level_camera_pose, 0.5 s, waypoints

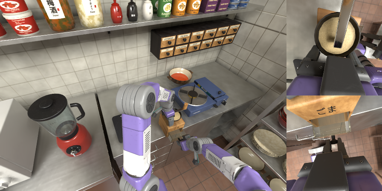R 233 769 360, -17 86 48, 94 0 35, 23. L 152 678 470, 17 98 6, 35 0 -94, 79. Camera 802, 0 71 71, 100 0 0
R558692340483586548594500535023 L538669368517598506535500406079

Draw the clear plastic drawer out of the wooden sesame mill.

R559692339483587547594500535040 L538671368516599506535500406094
